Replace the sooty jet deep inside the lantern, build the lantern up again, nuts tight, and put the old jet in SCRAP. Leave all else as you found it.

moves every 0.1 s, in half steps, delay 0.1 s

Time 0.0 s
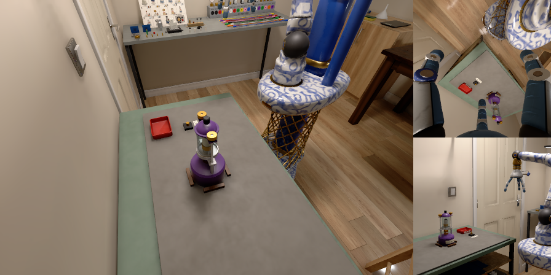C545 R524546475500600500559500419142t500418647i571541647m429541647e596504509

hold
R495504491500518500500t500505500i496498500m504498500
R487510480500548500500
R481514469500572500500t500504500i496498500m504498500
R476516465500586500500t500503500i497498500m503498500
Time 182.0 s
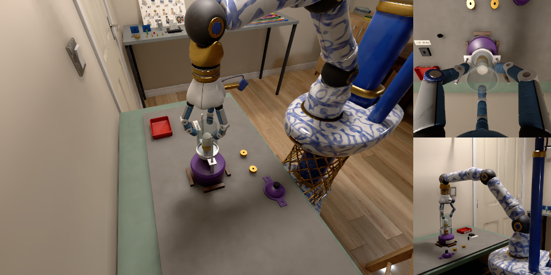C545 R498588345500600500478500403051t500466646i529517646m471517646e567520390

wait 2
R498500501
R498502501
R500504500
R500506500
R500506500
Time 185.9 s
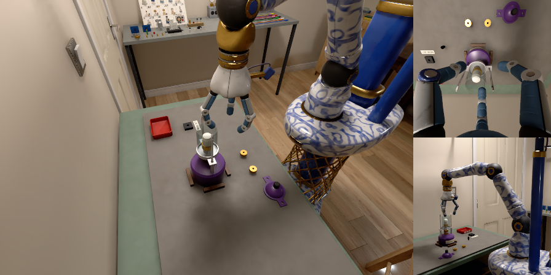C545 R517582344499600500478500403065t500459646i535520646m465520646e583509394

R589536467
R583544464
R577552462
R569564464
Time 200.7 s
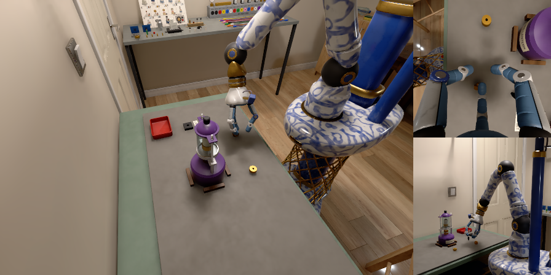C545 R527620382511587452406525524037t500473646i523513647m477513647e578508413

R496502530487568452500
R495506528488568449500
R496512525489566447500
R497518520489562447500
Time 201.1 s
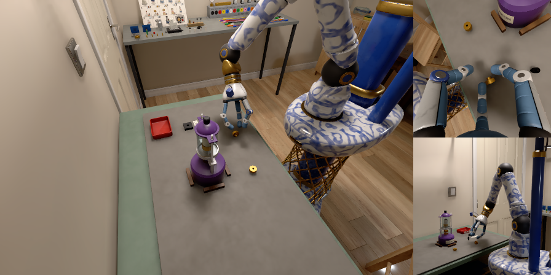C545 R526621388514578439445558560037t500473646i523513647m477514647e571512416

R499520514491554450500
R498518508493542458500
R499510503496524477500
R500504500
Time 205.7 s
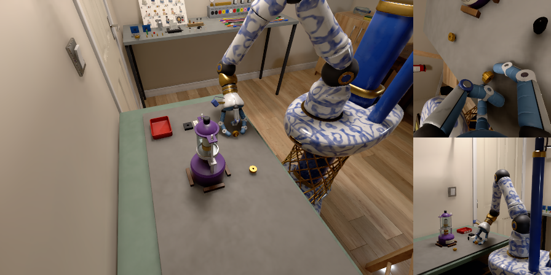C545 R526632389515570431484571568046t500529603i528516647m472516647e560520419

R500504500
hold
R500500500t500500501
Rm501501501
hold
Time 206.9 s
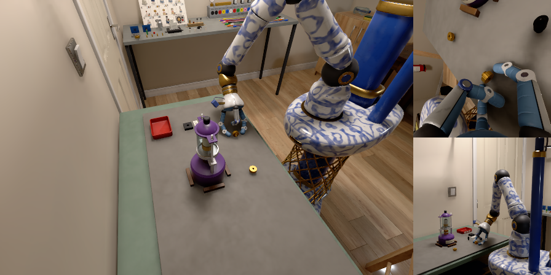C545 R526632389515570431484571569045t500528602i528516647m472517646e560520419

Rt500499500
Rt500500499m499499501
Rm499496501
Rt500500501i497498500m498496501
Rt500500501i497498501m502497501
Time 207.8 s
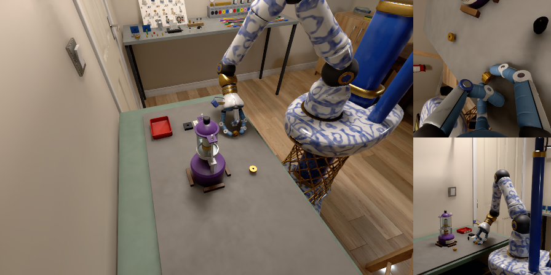C545 R526632389515570431484571569034t500528603i520511645m478512645e560520419

Ri494497498m505497499
Ri494497498m505497499
Ri493497497m506497498
Rm506498498
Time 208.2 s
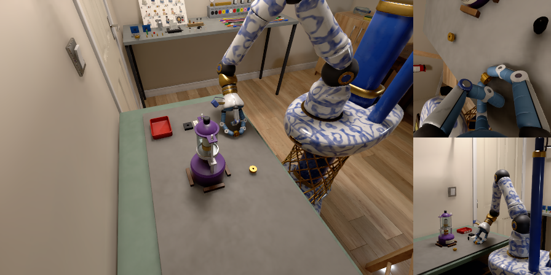C545 R526632389515570431484571569030t500528602i517509644m480510645e560520419

Ri494499498m506499498
hold
hold
R500492500506500503500
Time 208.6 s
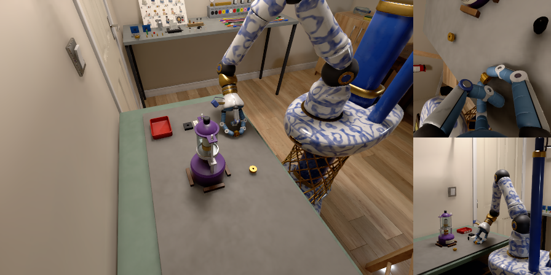C545 R526632389515570431484571569030t500528602i517508644m480509645e560520419

R502486499515498510500
R503488496521496518500
R503492496528494521500
R503494496530492522500
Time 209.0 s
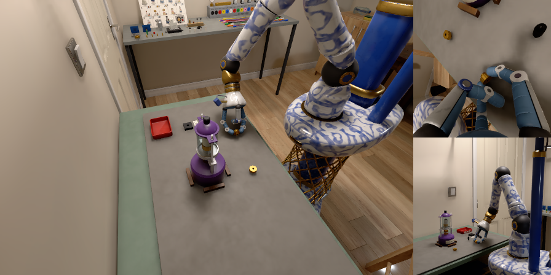C545 R526630389508581442475558577030t500528602i517508644m480509645e568514415

R503496496531492524500
R503498496531492524500
R503498496532492521500
R504500495534492520500
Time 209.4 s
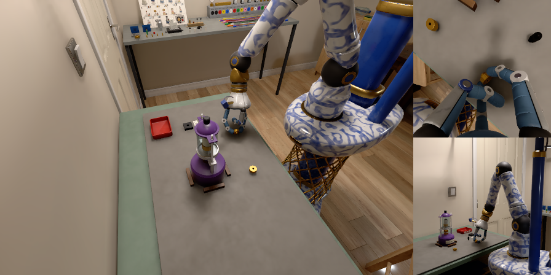C545 R526630389497592462462534586030t500528602i517508644m480509645e579508409

R504502495534492520500
R503502494533492518500
R503504494533492518500
R503506494533492518500
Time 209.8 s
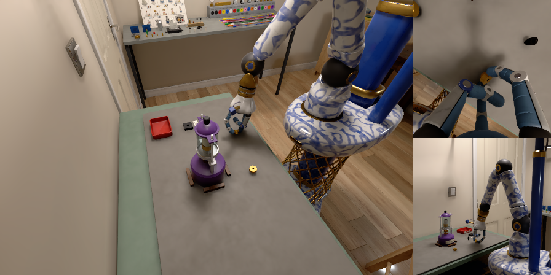C545 R527631389484598485454507588030t500528602i517508644m480509645e586505403

R503506494533492518500
R505506493535492517500
R506508494536492517500
R504508495535492515500
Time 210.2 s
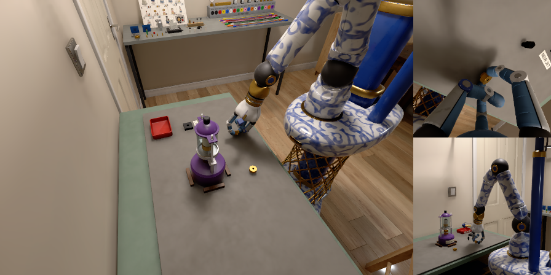C545 R528633388472596507449479583030t500528602i517508644m480509645e593506389

R503508496535492515500
R504508495537492514500
R504508495537492514500
R503508496537492514500
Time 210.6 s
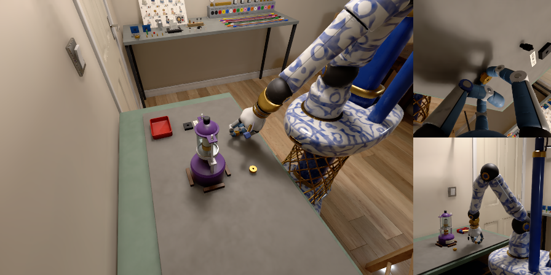C545 R528634388461587529448453571030t500528602i517508644m480509645e604516367

R501508497539494513500
R503508496539494513500
R504508498536494512500
R502504499523496508500
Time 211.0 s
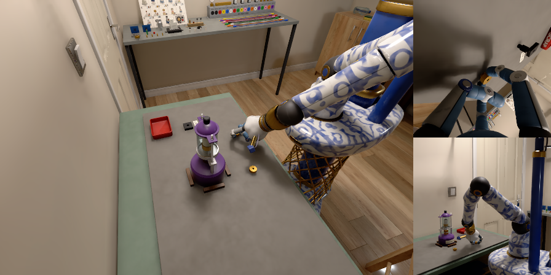C545 R528635388451573548450431553030t500528602i517508644m480509645e617533347

hold
hold
hold
hold
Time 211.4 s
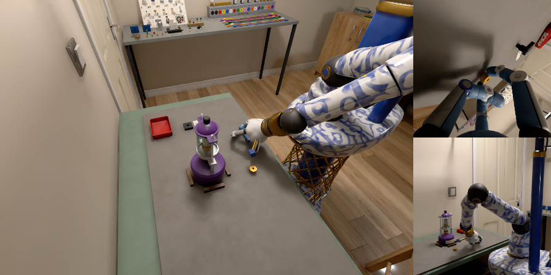C545 R528635388450570551451429550030t500528602i517508644m480509645e619536345

hold
R500504500
hold
R500504500
R501504502
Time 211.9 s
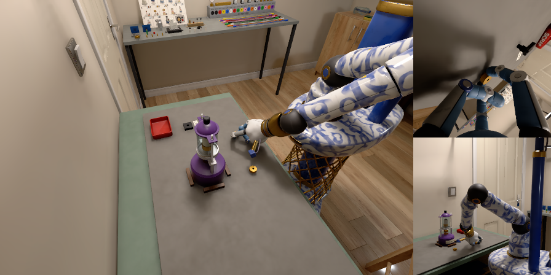C545 R528636388450570551451429550030t500528602i517508644m480509645e618537345

R500504500
R500504500
R500500500
hold
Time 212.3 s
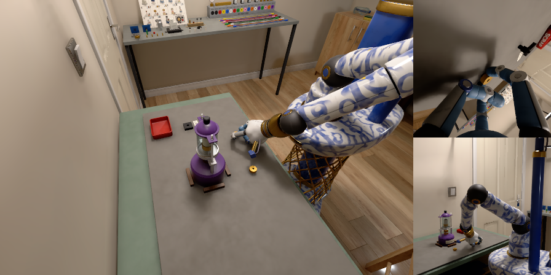C545 R528636388450570551451429550030t500528602i516509644m480510645e618537345

hold
hold
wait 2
Ri503502499m497502499
hold
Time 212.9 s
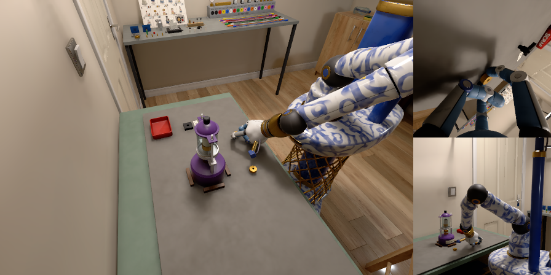C545 R528636388450570551451429550030t500528602i517509644m480510645e618537345

Ri503502499m497502499
Ri503502499m497502499
Ri505503501m495504501
Ri507504502m495504502
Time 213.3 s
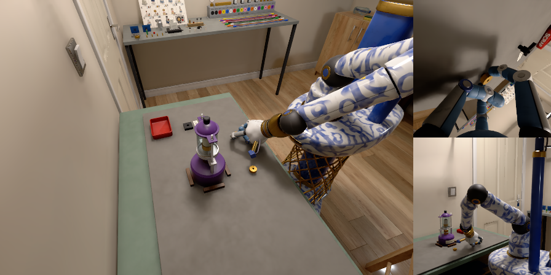C545 R528636388450570551451429550036t500528602i520511643m476512644e618537345

Rm497503502
Ri504503502
Rm499501501
hold
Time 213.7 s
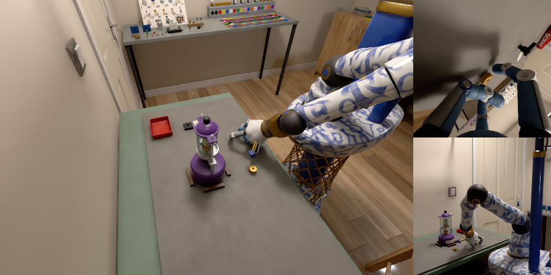C545 R528636388450570551451429550045t500528602i527516646m472516646e618537345

Ri501501501
hold
R500498500
R500488500
R502476499
R504466498
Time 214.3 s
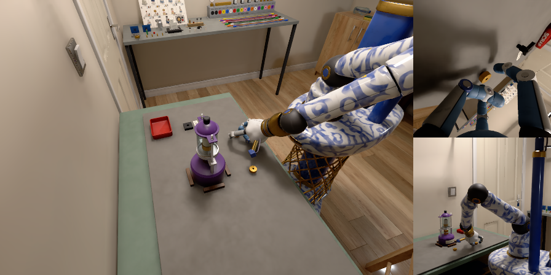C545 R528634388450570550451429550046t500528602i528516647m472516647e619535346

R505460497
R504460495
R503464496
R501472497
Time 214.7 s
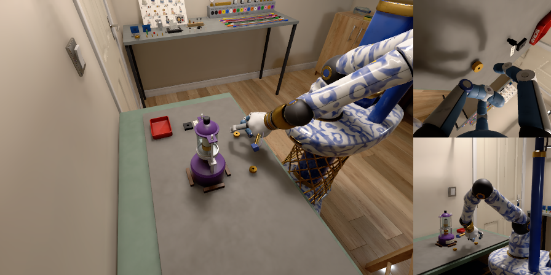C545 R529626387450570550451429550046t500528602i528516647m472516647e623529351

R500482500
R502492499
hold
hold
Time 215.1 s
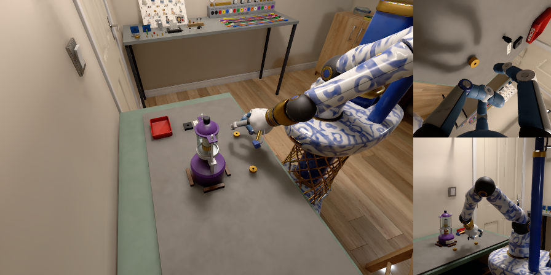C545 R529623386450570551451429550046t500528602i528516647m472516647e624528352

hold
R496498505509474475500t500473533i495497500m505497500
R495498507518446449500t500452543
R492498511517434440500t500455534m504498500
R493498508516430441500
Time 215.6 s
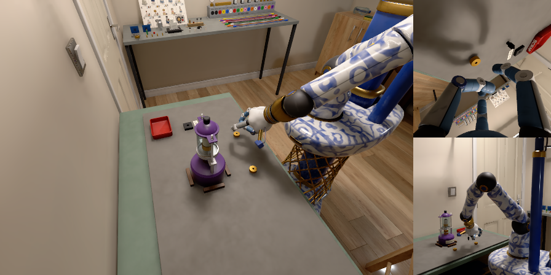C545 R529623387456577545425440528024t500496638i524514647m476514647e613517364

R493498508511426446500t500486504
R491498509511424449500
R491498509508422452500t500496501
R493498508505420454500t500497501
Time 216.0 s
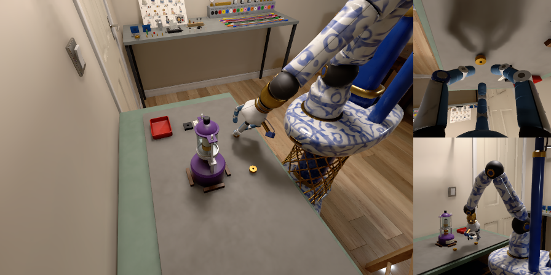C545 R528624389468589532406475476036t500475646i523513647m476514647e600507384

R494498510502418458500
R494500510499416462500
R494502510496416463500
R492502511492414465500
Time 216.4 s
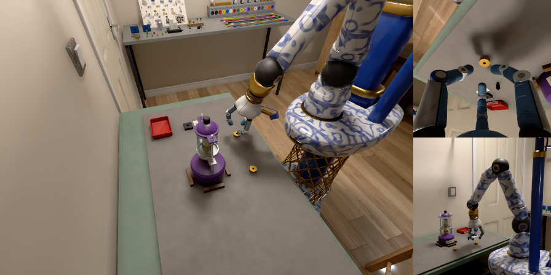C545 R527624390482597518433501425038t500473647i523513647m476514647e592505396

R494504510490412469500
R495506507488416474500
R497508506488432482500
R497510504492454489500
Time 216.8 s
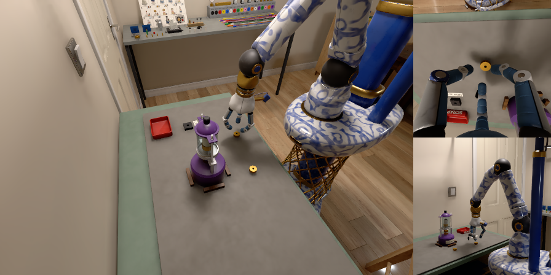C545 R526625391497600503489503401038t500473647i523513647m476514647e585506402

R498508501495478496500
hold
R501500502
R501498502500500500500
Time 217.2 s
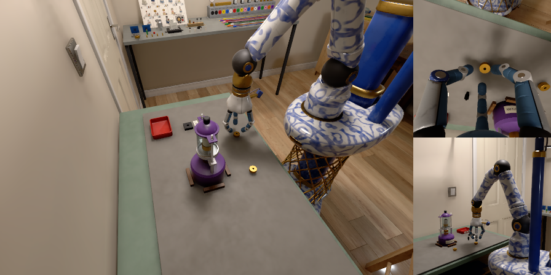C545 R526627391500600500504500400038t500473647i523513647m476514647e583506403

hold
R500502500
R502512495
R501522490
R502528492
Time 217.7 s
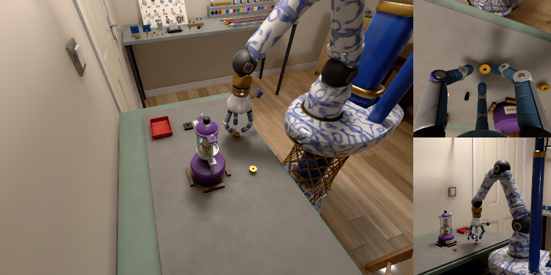C545 R526628390500600500504500400038t500473647i523513647m476514647e582507402

R503528496
R499522498
R499518498
hold
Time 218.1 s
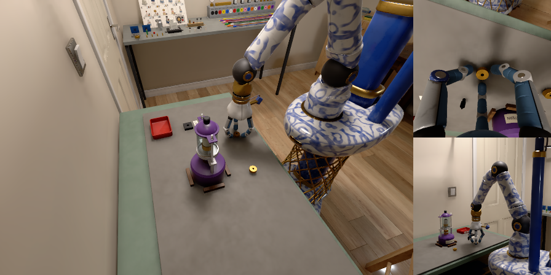C545 R526634390500600500504500400038t500473647i523513647m476514647e579509401

hold
hold
R501500502t500505500i496497500m504498500
hold
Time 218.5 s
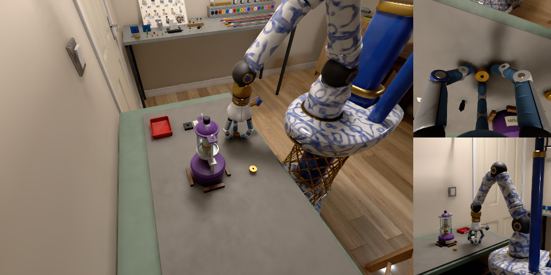C545 R526634390500600500504500400036t500474647i522513647m477513647e578509401

Rt500505500i496497500m504498500
Rt500505500i495498500m504497500
Rt500505500i495498500m504497500
Rt500505500i495498500m504497500
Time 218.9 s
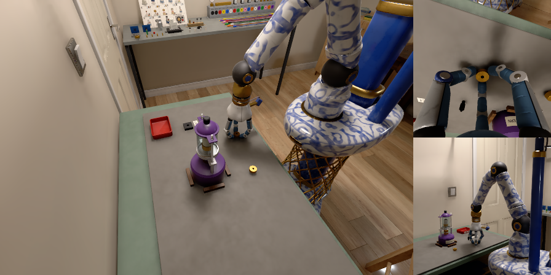C545 R526634390500600500504500400024t500481647i517510647m482510647e578509401

Rt500501500i499499500m505498500
Rt500503499i496497498m504498498
Rt500508496i489493494m510495494
Rt500512494i484491491m514492492
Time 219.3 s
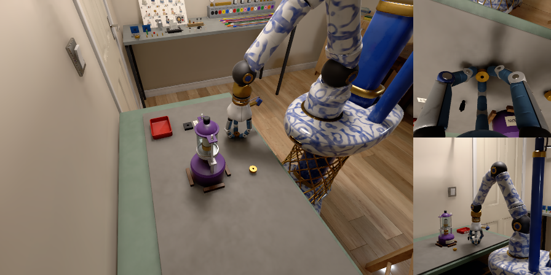C545 R526634390500600500504500400021t500482647i516509647m484509646e578509401

Rt500510496i488493494m510494495
Rt500509496i488494494
hold
hold
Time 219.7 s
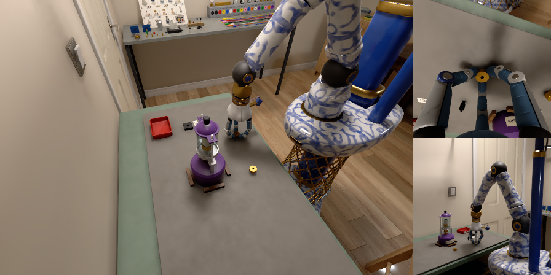C545 R526634390500600500504500400019t500482646i516509646m485509646e578509401

R500480500500498500500
R499458498500496500500
R493430492500494500500
R488412486502492499500
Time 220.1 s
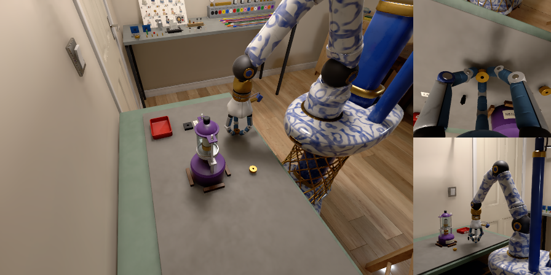C545 R526626389500600500506500400019t500482646i516509646m485509646e584506403

R479402478502490499500t500510495i486493493m511492494
R470400471500490500500t500511495i485492492m513491493
R463404461500490500500t500512494i483491491m514490492
R457408455500490500500
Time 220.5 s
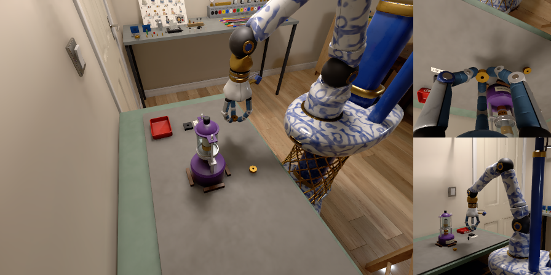C545 R520605383499600500514500401019t500483646i515509646m484509646e589504404

R452412451499488498500
R448416447499488498500m515491492
R443422442500490500500
R440428441500490500500
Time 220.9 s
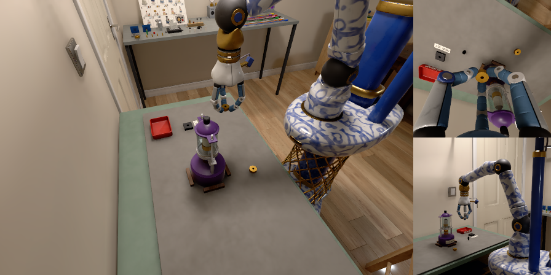C545 R509587371500600500522500402019t500483646i515509646m484509646e584507400

R440436441500490500500
R442446440498490501500
R452462449498492501500
R463476461
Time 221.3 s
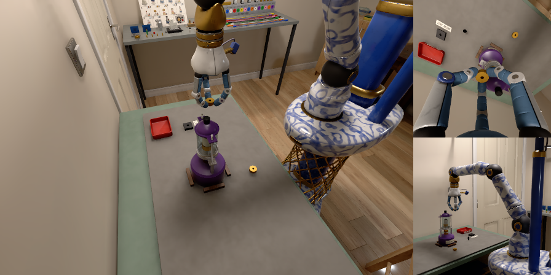C545 R498575359500600500528500404019t500483646i515509646m484509646e572515393

R475494475500496500500
R486506487
hold
R500502500i485490491
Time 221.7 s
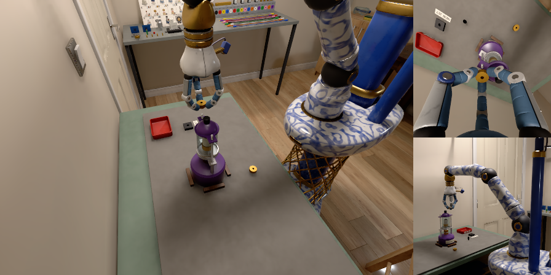C545 R495575356500600500530500405019t500483646i515509646m484509646e568518391

hold
hold
R500502500
R500506500
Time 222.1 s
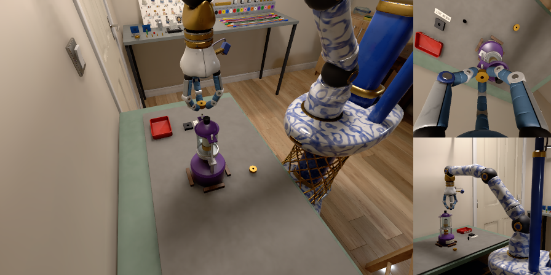C545 R495575356500600500530500405019t500483646i515509646m485509646e568518391

R500508500
R501510502
R501510502
R500510500
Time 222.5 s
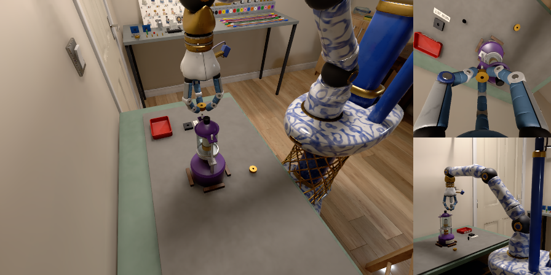C545 R495577356500600500530500405019t500483646i515509646m485509646e568518391

R500510500
R500510500
R500508500
R500508500
